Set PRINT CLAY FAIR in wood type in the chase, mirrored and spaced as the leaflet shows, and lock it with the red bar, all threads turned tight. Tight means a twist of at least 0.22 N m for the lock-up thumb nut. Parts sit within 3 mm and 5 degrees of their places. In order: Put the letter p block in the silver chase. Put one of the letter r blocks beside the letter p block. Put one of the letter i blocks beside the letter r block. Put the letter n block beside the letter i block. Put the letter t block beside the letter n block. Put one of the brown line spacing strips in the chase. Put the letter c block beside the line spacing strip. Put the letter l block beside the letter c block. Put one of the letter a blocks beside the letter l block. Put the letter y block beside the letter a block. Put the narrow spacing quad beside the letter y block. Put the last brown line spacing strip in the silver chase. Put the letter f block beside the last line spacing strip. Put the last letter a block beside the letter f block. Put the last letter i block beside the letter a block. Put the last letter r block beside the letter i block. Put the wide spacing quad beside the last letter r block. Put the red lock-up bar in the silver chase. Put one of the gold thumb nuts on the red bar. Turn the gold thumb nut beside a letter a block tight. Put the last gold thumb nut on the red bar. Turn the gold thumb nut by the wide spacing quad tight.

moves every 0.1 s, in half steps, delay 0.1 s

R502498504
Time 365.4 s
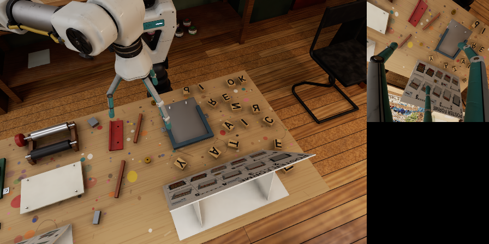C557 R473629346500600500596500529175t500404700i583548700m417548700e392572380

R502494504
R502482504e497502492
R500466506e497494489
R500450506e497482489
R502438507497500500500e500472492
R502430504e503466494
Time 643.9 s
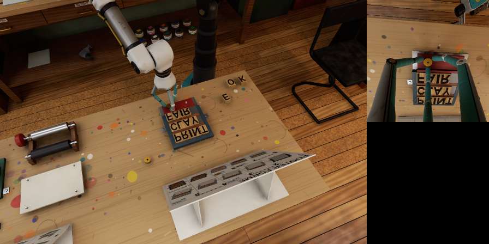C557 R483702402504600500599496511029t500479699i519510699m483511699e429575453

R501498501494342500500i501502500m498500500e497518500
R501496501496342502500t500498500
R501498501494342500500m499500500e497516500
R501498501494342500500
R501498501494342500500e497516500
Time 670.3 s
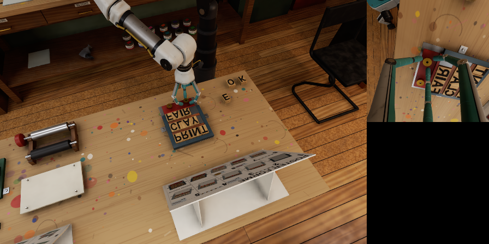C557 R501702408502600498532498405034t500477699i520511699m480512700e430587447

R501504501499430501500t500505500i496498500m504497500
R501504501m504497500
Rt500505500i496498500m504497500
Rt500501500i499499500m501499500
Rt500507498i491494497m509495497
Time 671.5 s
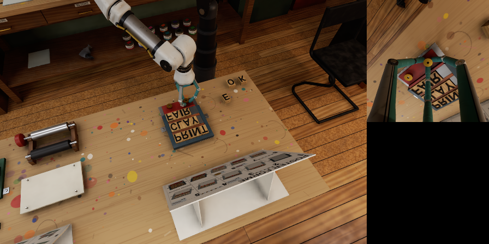C557 R501703408502600499558498419019t500483698i515508699m488508698e431587447

R503498503501636499500t500513496i482490493m514491494
R503498503504650498500t500511496i484491494m512492495e499516501
R503498503504656498500t500512496i484491494m513492495
R501498501503658497500t500514496i481489493m516490494e494514506
R501496501503658497500t500516494i479488491m519489492
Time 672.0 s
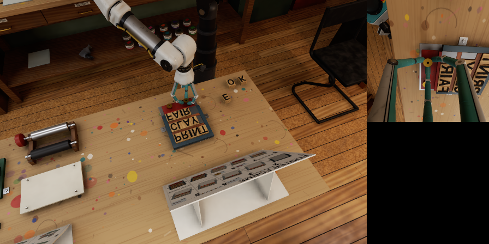C557 R501703409502600499467500406019t500483698i514508698m487507698e430589448

R504498501501658499500t500517494i478487491m520489492e499516501
R503498500503658500500i479487491
R503498500503658500500e499518501
R504498498503658497500
R503498497503658497500e494512506
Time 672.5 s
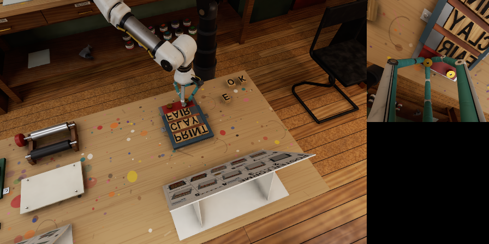C557 R501703409501600500400501499019t500484698i514509698m487507698e429591448

R501498499501658499500e494512506
R501498499503658500500
R501498499503660500500e494514506
R500498497501660499500
R500498497501658499500e496522507
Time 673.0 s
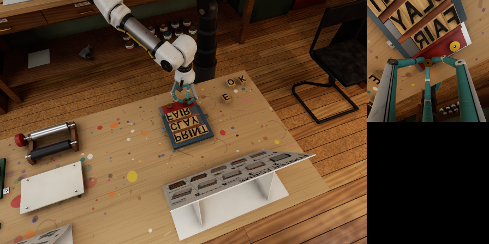C557 R502703409502600500445501583019t500484698i514509698m487507698e429594449

R499498499501658499500
R499498499504658498500e493522507
R499498499504658498500i479485490m521489491
R499498499504658498500e495518509
R497498500501658499500
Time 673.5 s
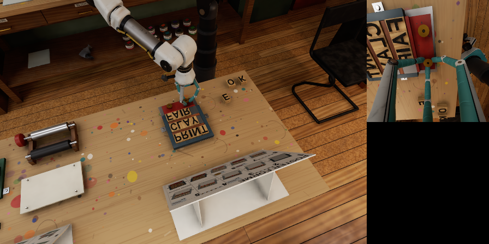C557 R502703409503600500550499587019t500484698i514509698m487507698e428597450

R499498501503658500500e493520510
R499498501503658500500
R499498501503646500500e496520507
R499498501501624499500
R500498503501590499500t500512496i481488492m516491493
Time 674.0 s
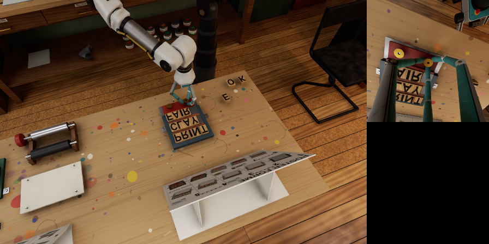C557 R501703408502600499600498497018t500484698i515508698m488508698e427600452

R500498503501552499500t500509497i484491494m512493495
R500496503t500505499i492495498m506496498
R500494503t500501500i499500500m501500500
R502492504499488501500t500499500i501500500m499500500e497502503
R502490504499464501500i501501500m499500500e500500500
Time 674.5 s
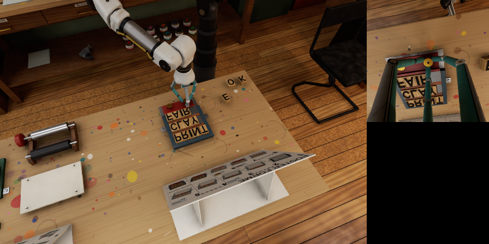C557 R501703408503600499594497467021t500483698i517509699m487509699e427601453

R503490503499428501500t500498499i501500499m499500499e500494497
R503492503499390501500t500498500i502501500m499501500e501492496
R503496503496364502500m499501499e503486494
R503496503496350502500e505484491
R503498503496344502500t500499500m497502500
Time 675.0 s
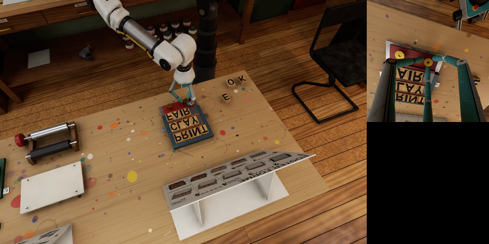C557 R501702409503600499596498529026t500480698i519510699m485509698e427598452

R503498503497342503500t500498501i501501500m496502501e504486490
R501498501496342502500t500498501
R500496503496342502500t500498501m498501501e504492496
R500498503496342502500
R500498503497342503500t500499500e504492493
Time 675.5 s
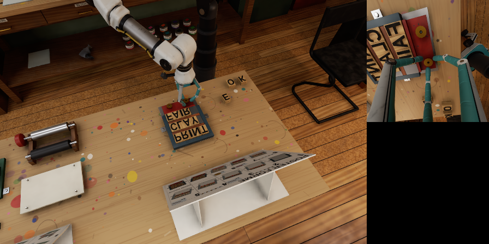C557 R501702409502600499506501600032t500478699i520511699m481512699e428595451

R500498503497342503500m499500500
R501496501496342502500e503486494
R500498503497342500500e504490496
R500498503496342502500
R500498503497342503500e503490494
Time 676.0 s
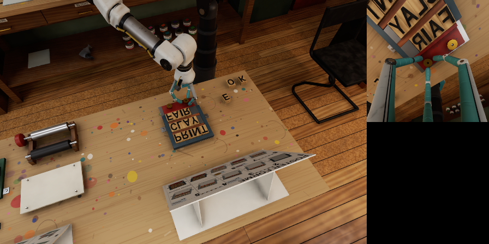C557 R501702409502600499419502559033t500477699i520511699m480512699e429592449

R501496501496342502500
R501496501496342502500e506490494
R500500503496344502500
R501498501497344503500e504496496
R501496501497342503500
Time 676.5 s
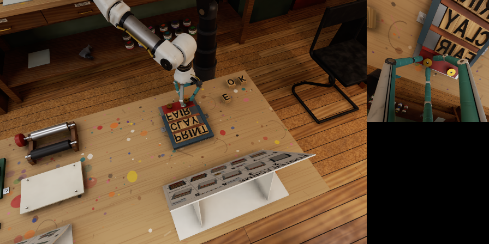C557 R501702409502600499411501454033t500477699i520511699m480512699e429590448

R501496501497342503500e500492497
R501498501499342501500
R501498501499342501500e500494497
R501500501497342500500
R501500501496354502500e501496499
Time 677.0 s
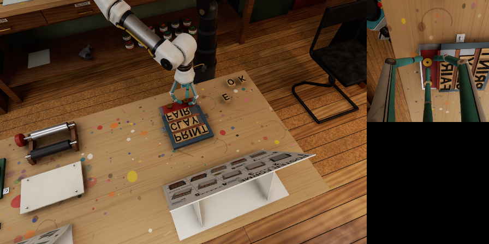C557 R501702409502600499501499400033t500477699i520511699m480512699e430588448

R500502503496378502500
R501502501499412501500t500504500i496498500m504498500
R501502501499450501500
R501502501t500504500m504498500
R500502503500492500500t500504500i497498500m504498500
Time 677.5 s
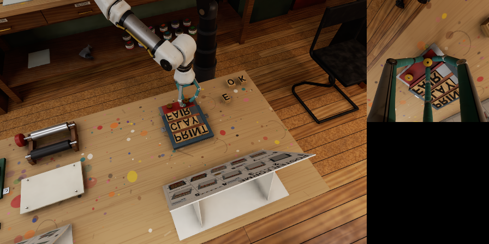C557 R501702408502600498565497424026t500481699i517509699m483510699e431587447

R500500503500498500500t500503499i496498499m504497499
Rt500509497i489493496m511494496
R501498501t500507497i490494496m508495496
Rt500508497i488492495m509494496
R501498501500504500500t500511496i485490494m512492495
R501498501500524500500e500510500
R500498503500552500500t500511497
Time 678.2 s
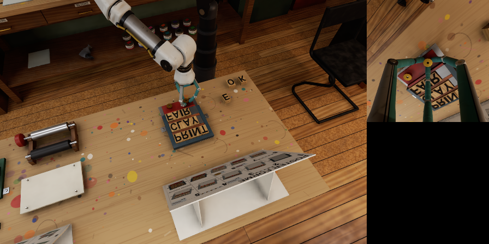C557 R501703409502600499564497423019t500483698i514509698m488508698e431587447

R500496503501592499500
R502496504501624499500e497510503
R502498504504646498500
R503498503504654498500e499516501
R503498503503656497500
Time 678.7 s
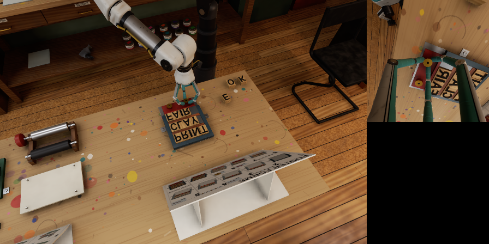C557 R501703409502600499499499400019t500483698i515508698m488508698e430589447

R504496504501658499500e496516504
R506496503501658499500t500513496i483490494m514490495
R506498503503658497500t500515495i481488492m516488493e499516501
R506498500503658497500t500517494i479487491m519487491
R506498500503658497500i480486491e497514503
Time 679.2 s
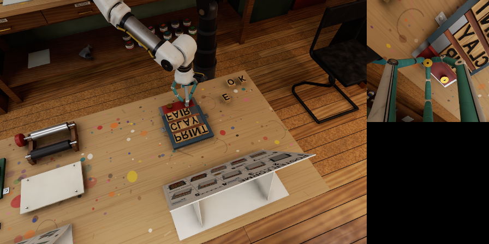C557 R501703409502600499410501456019t500484698i514509698m487508698e429591448

R506498500504658498500m519486491
R506498500504658498500t500516495e497518503
R504498498503658497500
R504498498501658499500e493516507
R504496498501658499500
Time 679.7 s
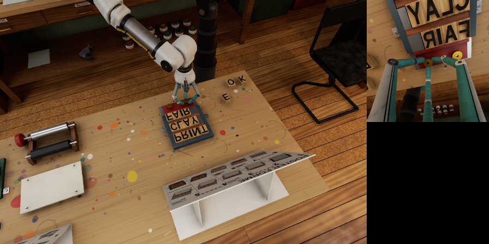C557 R501703409502600500428502569018t500484698i514509698m488508698e429593449

R503498497503658500500e496516504
R503498497504658498500
R503498497503658497500e494522506
R500498497501658499500
R500498497501658499500e493518510
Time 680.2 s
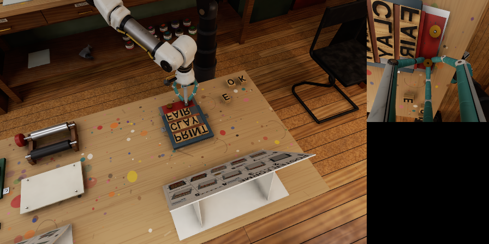C557 R502703409502600500519500598018t500484698i514509698m488508698e428596450

R500498497503658500500
R500498497504658498500i479485491m517485492e493520510
R499498499503658497500
R497498500501654499500e493522513
R499498501501636499500
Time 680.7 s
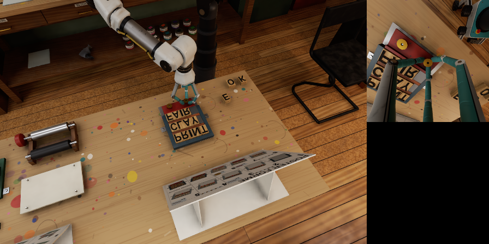C557 R502703409503600499596498527018t500484698i514508698m488508698e427599452

R499498501503608500500e497516506
R500498500501568499500
R500498500500536500500t500510497i486491495m510490496
R501496501t500503499i495497499m503497499
R501492501500500500500t500499500i501500500m499500500
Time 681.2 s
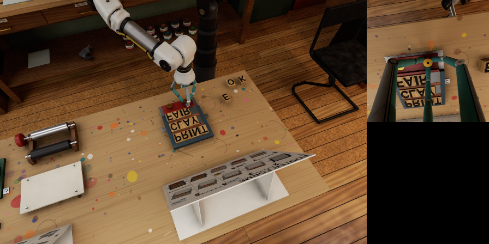C557 R501703408503600498595497468019t500483698i515508699m488508698e427601453

R501490501500476500500t500499500i501500500m499500500
R501490501499448501500t500499500i501501500m498501500e501498499
R501492501499408501500t500498500i501501500e500494497
R501494501496376502500t500498500m498501500e501488496
R501496501496354502500t500498500i501500499e503484494
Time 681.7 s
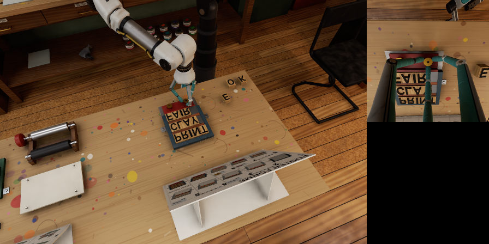C557 R501702408503600499600497499026t500480699i518511699m485509699e427600452

R503498503496346502500t500500499i501500499
R503496503497344503500t500501500e505484489
R503498503497342503500
R503498503497342503500m498501499e504492490
R503498503496342502500t500498500m497501500
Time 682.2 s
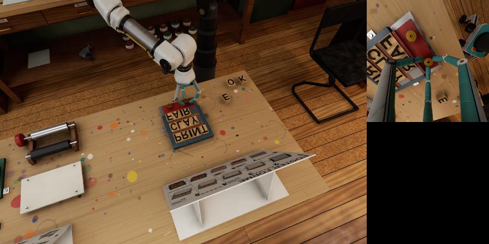C557 R502702408502600499548500588027t500480698i519511698m484510699e428596450

R502498504496342502500t500497501i501501501m496501501e503492494
R502498504496342502500
R502498504496342502500e506490494
R502498504496342502500m499501500
R502498504497342503500e503490494
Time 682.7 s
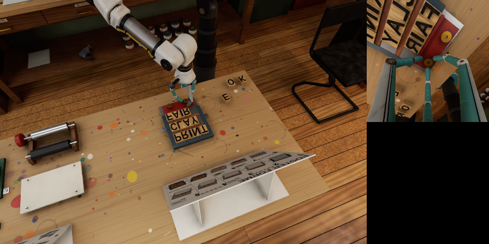C557 R502702409502600499443502582032t500477699i520512699m480511699e429593449

R502496504497342503500
R500496503497342503500i501500500e501488496
R500498503499342501500
R500498503497344500500t500499500e500492500
R500498503497344500500e500492500
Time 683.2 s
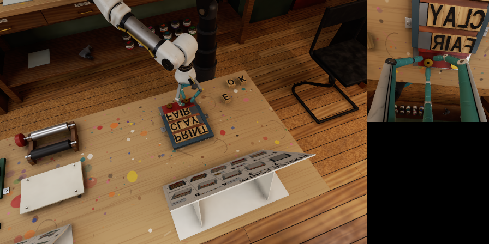C557 R502702409501600499401501485034t500477699i520512699m480512699e430591448

R499498501496342502500
R499498501496342502500e501490499
R501498501496342502500e501492499
R501498501497342503500
R501498501497342503500e501494496
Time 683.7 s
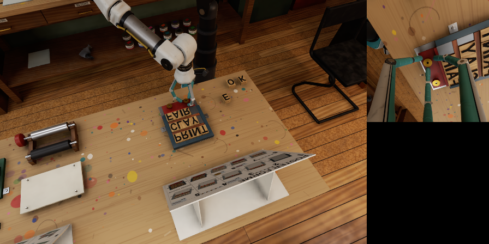C557 R501702409502600498479499402034t500476699i521512699m480512699e430589448

R501498501497346503500
R501500501499366501500e504496496
R500502500497392500500t500503500i498499500m502499500
R501502501497430500500t500505500i496498500m504498500
R501502501t500505500i496498500
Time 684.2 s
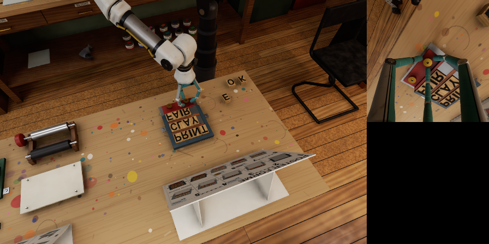C557 R501702409502600499559497419032t500478699i520511699m481511699e430587447

Rt500505500i496498500m504498500
Rt500501500i496498500m503498500
Rt500505498i495497498m504497498
Rt500509497i490494496m509494497
Rt500512496i487493495m512493495
Rt500513496i485491494m514492495
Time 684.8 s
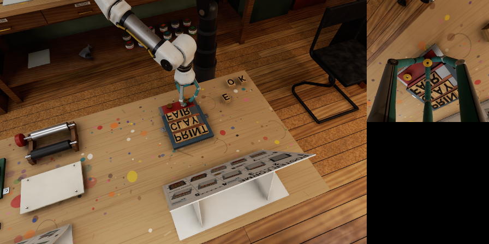C557 R501703409502600498567497426020t500483699i514508699m487508698e431587447

R501498501500514500500m513492495
R501498501501536499500t500515495i483490493m515491494e500510500
R501498501503572500500t500516494i481489492m517489492
R501498501503608500500t500512496i485493494m512491495e497510500
R501498501503636500500t500513496i483493494m512490495
R503498503501650499500t500512497i484493495m511491496e499512501
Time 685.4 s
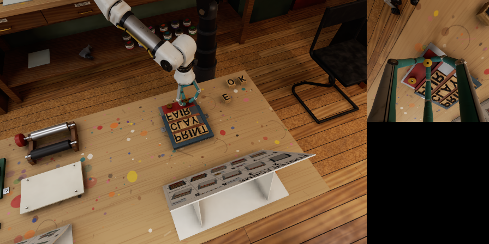C557 R501703409502600499531498405019t500483698i515508699m488508698e430588447

R503498503503656497500
R503498503503658497500t500512496e494514506
R503498503504658498500t500513496i485492494m514490494
R503498503504658498500t500515495i482490493m516488493e497516503
R503498503504658498500t500516494i480489491m519486491
